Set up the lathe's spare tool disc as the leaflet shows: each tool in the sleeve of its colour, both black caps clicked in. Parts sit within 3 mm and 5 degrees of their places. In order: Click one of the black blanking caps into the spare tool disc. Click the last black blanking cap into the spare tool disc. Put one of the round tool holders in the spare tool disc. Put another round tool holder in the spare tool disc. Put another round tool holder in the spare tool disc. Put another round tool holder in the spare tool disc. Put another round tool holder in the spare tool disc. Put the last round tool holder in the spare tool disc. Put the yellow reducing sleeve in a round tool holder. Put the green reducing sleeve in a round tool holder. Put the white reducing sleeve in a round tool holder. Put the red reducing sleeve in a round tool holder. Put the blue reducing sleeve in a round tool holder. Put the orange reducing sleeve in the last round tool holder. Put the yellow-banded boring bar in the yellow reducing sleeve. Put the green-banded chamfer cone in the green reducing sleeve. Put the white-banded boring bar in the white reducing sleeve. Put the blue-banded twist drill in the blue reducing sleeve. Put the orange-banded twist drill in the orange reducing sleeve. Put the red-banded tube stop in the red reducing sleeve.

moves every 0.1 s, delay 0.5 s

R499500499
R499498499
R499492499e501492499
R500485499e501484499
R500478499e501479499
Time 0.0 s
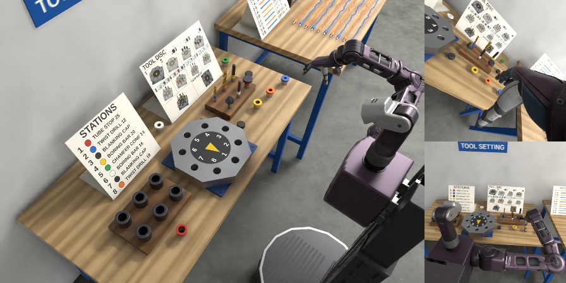C553 R606738514500600500425500566081t513490603i518589604m503590605r489590602l476588586e684719483

R499473499e499479501
R499473499e498478501
R499476499e500478500
R499478499e501478499
R499478499e501478499
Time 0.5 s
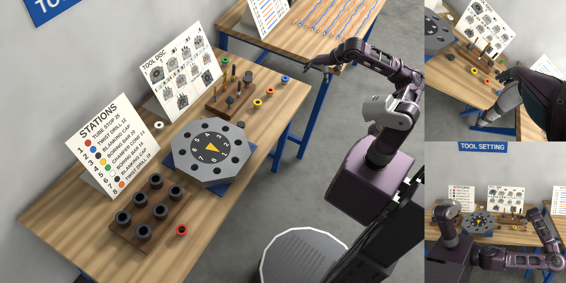C553 R606734514500600500425500566081t513490603i518589604m503590605r489590602l476588586e684716483

R499478499e501478499
R499478499e501478499
R499478499e501478499
R499480499e501478499
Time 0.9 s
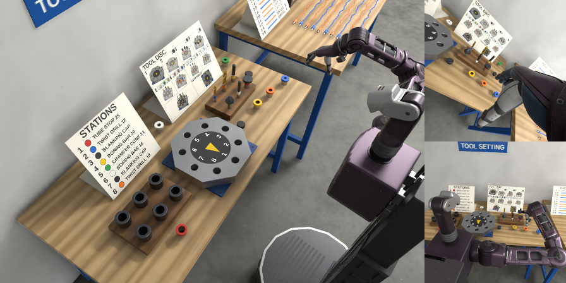C553 R606724513500600500425500566081t513490603i518589604m503590605r489590602l476588586e683708484

R500480499e502478499
R500483499e503478498
R499489499e503484498
hold
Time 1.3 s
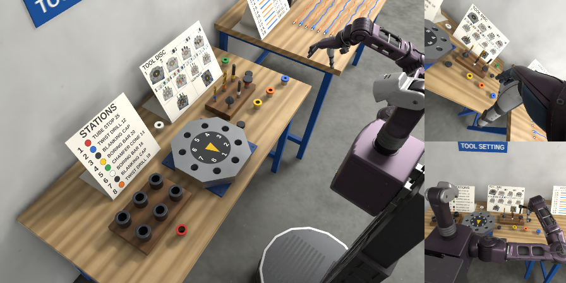C553 R606715514500600500425500566081t513490603i518589604m503590605r489590602l476588586e683698484

hold
hold
hold
hold
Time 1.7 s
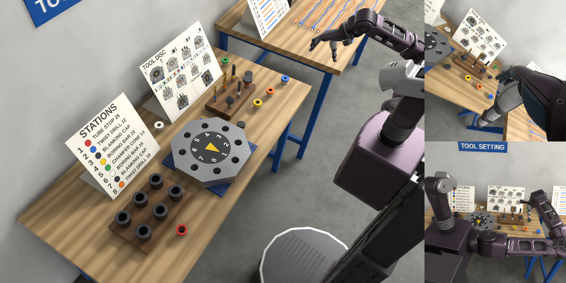C553 R606707514500600500425500566081t513490603i518589604m503590605r489590602l476588586e683690483

hold
Ri501500500r500493501l500499501
Rm501500500r500468497l501483506
Ri502500500m502500500r501447475l505456499
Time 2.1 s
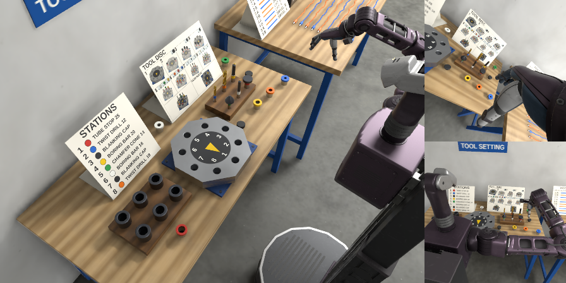C553 R606706514500600500425500566081t513490603i518589604m503590605r489590602l476588586e684688483

Rr502455458l506447476
Rr502477462l504465460
Rr501495479l502487468
Rr500499494l500500485
Rr500500495l501500496
R499501501500501500500r500500498
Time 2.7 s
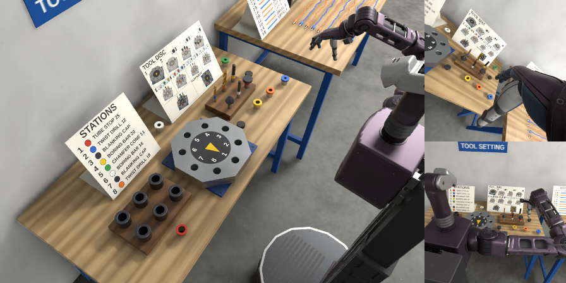C553 R606706514500600500425500566081t513490603i519589604m504590605r490556598l478568592e684688483

R495506511499505501500r500500498l500500499
R488516527497512502500r500500499
R481531545496521503500
R479548557496527503500l500501499
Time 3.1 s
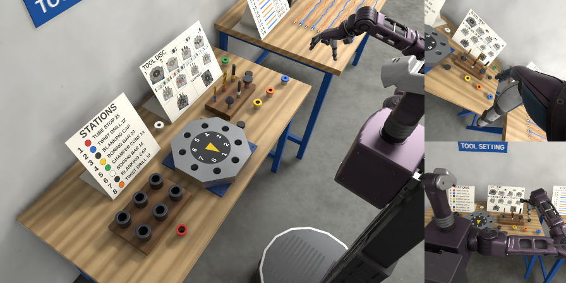C553 R606706514500600500425500566081t513489603i520589604m505590605r492533559l482532553e684688483

R480563561498531501500r500501499
R486573557500532499500
R492576548502529497500
R498567535504523495500
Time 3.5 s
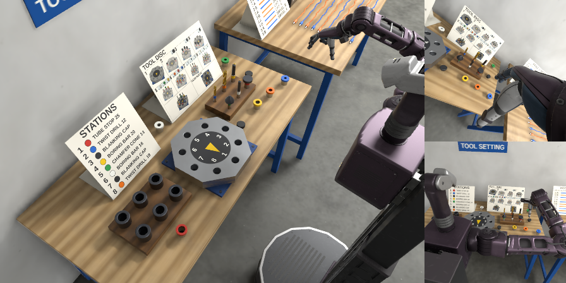C553 R604709519498600498430500572081t513489603i520589604m505590605r492533557l482532551e681689485

R501552523505517495500
R502531511504510497500
R501512503
hold
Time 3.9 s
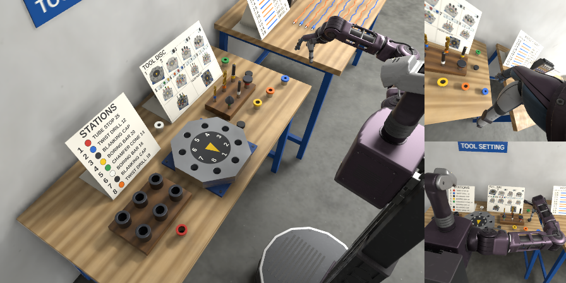C553 R596733543495600494465504593081t513489603i520589604m505590605r492534556l482533550e667698492

R500499499
hold
hold
hold
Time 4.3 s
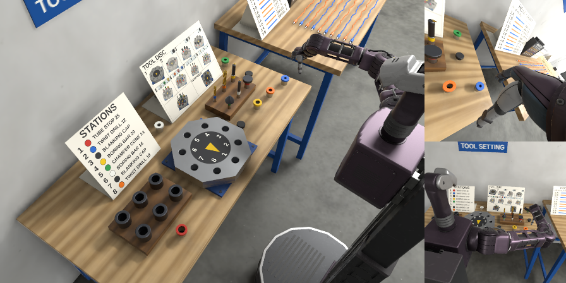C553 R596754554500600499489501599081t513489603i520589604m505590605r492534556l482533550e657707493

hold
R500498498
hold
hold
R499499498
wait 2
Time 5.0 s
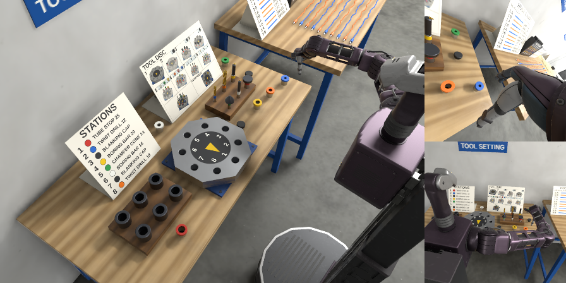C553 R597755554500600500489500599081t513489603i520589604m505590605r492534556l482533550e657708493

B504500502
B514500506
R499500500 B528499513
B541499519
B551499524
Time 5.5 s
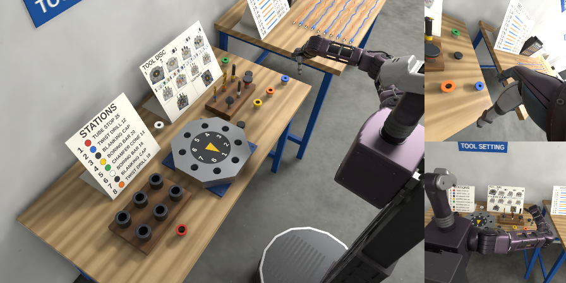C553 R596755554500600500489500599081t513489603i520589604m505590605r492534556l482533550e657708493

B557500526
B559500527
B557500526
B551499523
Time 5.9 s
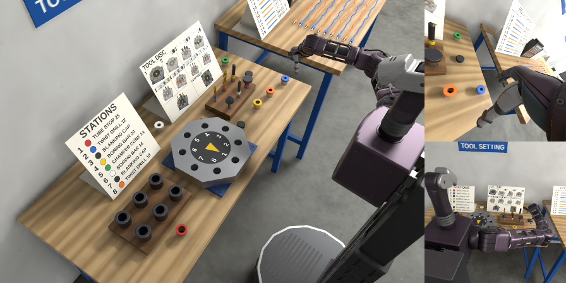C553 R590754556499600500488500599081t513489603i520589604m505590605r492534556l482533550e651708498

B542499519
B530500514
B516500507
hold
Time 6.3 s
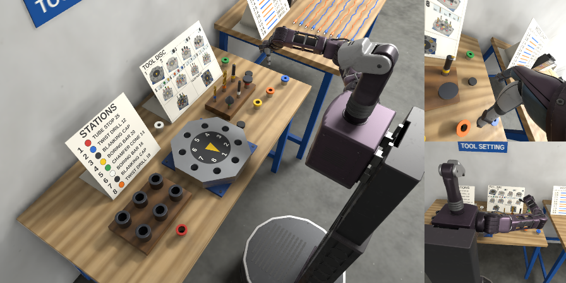C553 R559755569500600500480500598081t513489603i520589604m505590605r492534556l482533550e624708514

hold
hold
hold
hold
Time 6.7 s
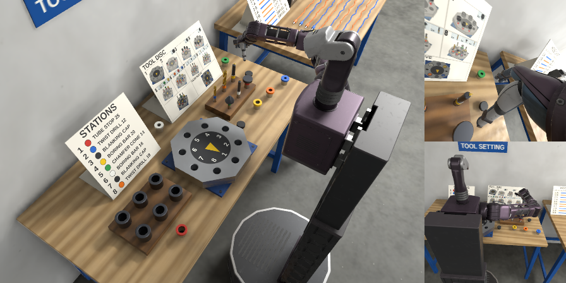C553 R533755577500600499475501597081t513489603i520589604m505590605r492534556l482533550e603707526

hold
hold
R502499499t500501500i500499500m500499500
R506499503500499500500t500512501i500487501m500488500
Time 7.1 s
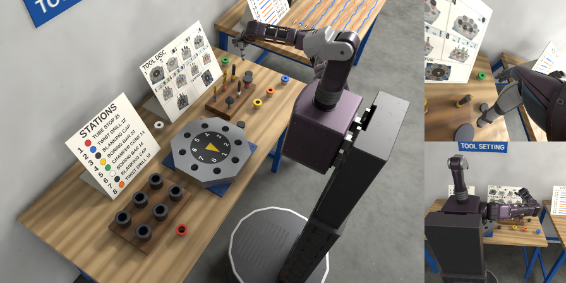C553 R534754577500600500474500597081t513489603i520589604m505590605r492534556l482533550e602707527

R512499509500498500500t500511501i500487501
R520499517500497500500t500507501i500494501m500489500
R527501523500496500500t500505500i500497500
R528508523500495500500t500507501i500497500
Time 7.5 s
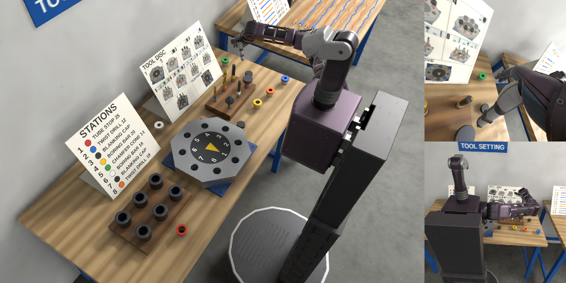C553 R533755577500600500474500597081t513489603i520589604m505590605r492534556l482533550e601708527

R525516519501495500500t500503500i500498500
R518529514501495500500t500508500i500498500m500495499r500500499l500500499
R512541509500495500500t500498500i500501500m500499500r500499500l501500500
R507550504500495500500m500501500
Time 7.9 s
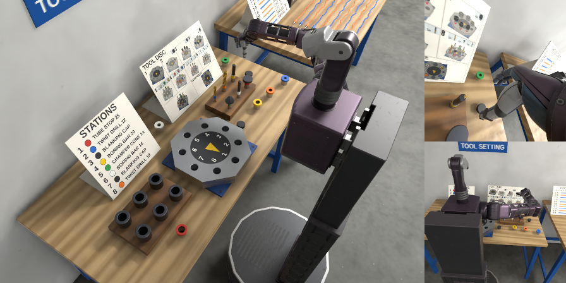C553 R537755581500600499472501596065t513500604i520577606m505578605r492534556l482533550e604707527

R503551501i500501500
R501547499501498500500
R500541498r500501500
R500532498
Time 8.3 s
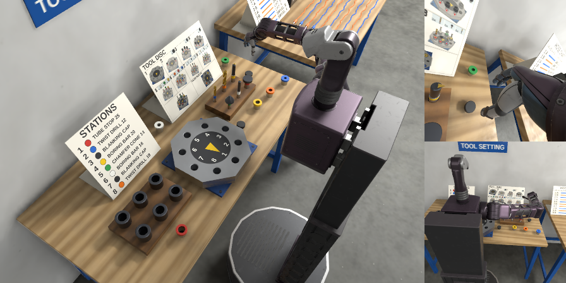C553 R547761590500600500465500594057t513505605i520575606m505575605r492534555l482533550e608707526

R500523499
R500512499
R500504499
hold
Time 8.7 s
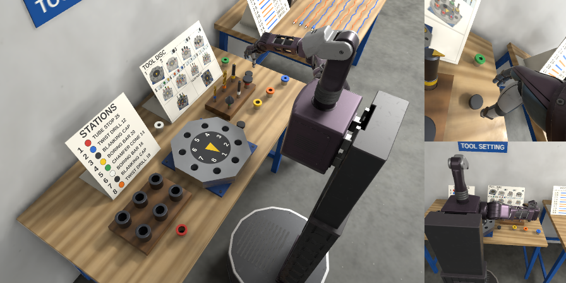C553 R549782591500600499460501592060t513503605i520576606m505575605r492533556l483533550e603716524

hold
R500499498
hold
hold
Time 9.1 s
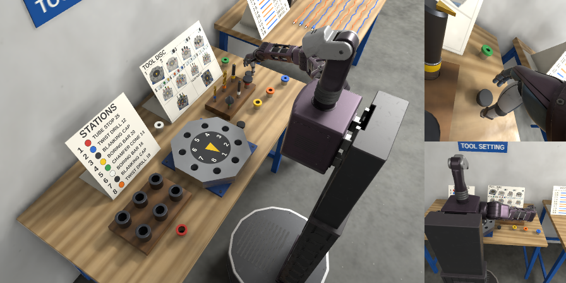C553 R549792591500600500460500592060t513503605i520576606m505576605r492534556l483533550e598721522

R500505499
R500511499
R500513499
R500511499
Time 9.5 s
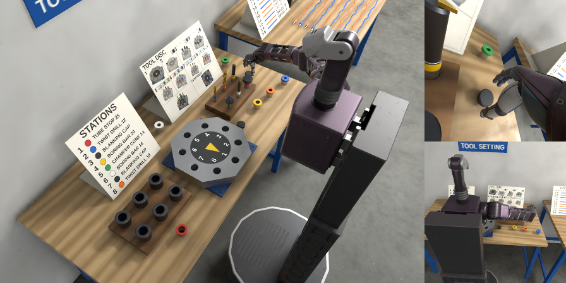C553 R549793591500600500460500592060t513503605i520576606m505576605r492534556l483533550e598722522

R501506498
R500502498
hold
hold
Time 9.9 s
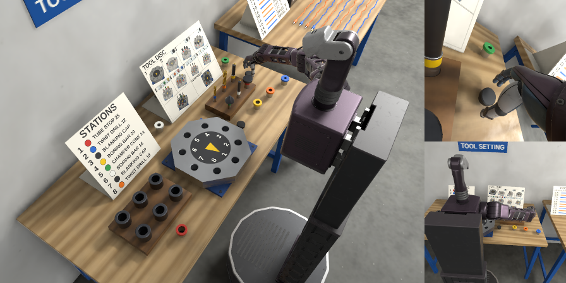C553 R549796591500600500460500592060t513503605i520576606m505576605r492534556l483533550e597723522

hold
Rt500509500i500489500m500488500
hold
Rt500508500i500490500m500488500
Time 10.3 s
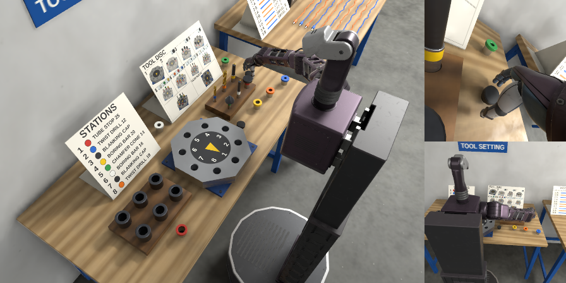C553 R549798591500600500460500592060t513503605i520576606m505576605r492534556l483533550e594725521

Rt500508500i500488500m500488500
Rt500509500i500488500m500489500
Rt500502500i500493500m500500499
Rt500506498i500497498m500497498
Rt501520495i499492497m500492496r500500498l500500498
Rt503531491i498486495m499485495
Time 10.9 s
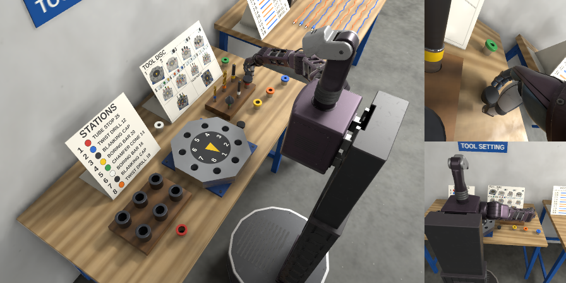C553 R549798591500600500460500592041t513511605i520565606m505564605r492534556l483533550e594725521

Rt504533490i498484495m499484494r500500497l500500498
R500495498t504533490i497482495m499482494l500500498
R500487498r500500498
R500476499r500500498l501500498e514484507
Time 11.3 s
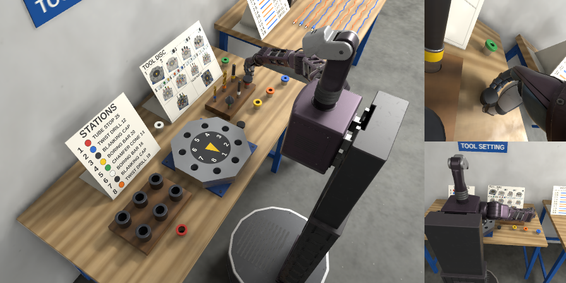C553 R549798591500600500460500592035t512511605i520558606m505560605r492534556l483533550e594725521

R500466499t503534489r500500498
R500456499
R500449498500499500500t502534489r500500498l500500498
R498446493499495500500
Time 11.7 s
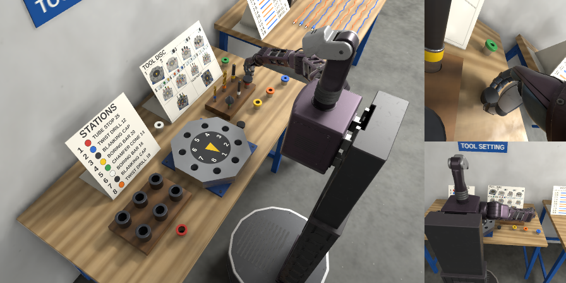C553 R549798591500600500460500592032t513514604i520558605m505559605r492534553l482533548e594725521

R495450486499491500500
R490457475500487500500r500501498l500501499
R485466464500486501500
R481475455499485500500
